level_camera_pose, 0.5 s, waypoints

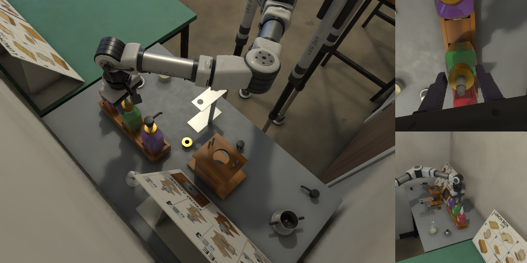R -175 735 453, 1 100 -1, -62 0 -79, 46. Base. Camera 899, 5 89 45, 100 -6 0
R456684363501600499438500421046 B500500500

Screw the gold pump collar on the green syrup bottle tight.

R456683363500600499539499408046
